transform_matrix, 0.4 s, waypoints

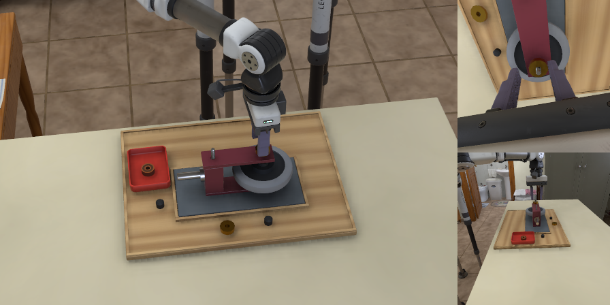R 730 107 154, 1 0 -100, -91 -41 -1, 40. Base. Camera 1763 281 1227, -67 -15 -73, -21 98 -1
matrix: 0.405 -0.914 0.006 0.730 -0.914 -0.405 0.001 0.107 0.002 -0.006 -1.000 0.154; gripper: 0.040
base: 0.000 0.000 0.000

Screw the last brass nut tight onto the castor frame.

matrix: 0.947 -0.321 0.008 0.806 -0.321 -0.947 -0.002 0.081 0.009 -0.001 -1.000 0.138
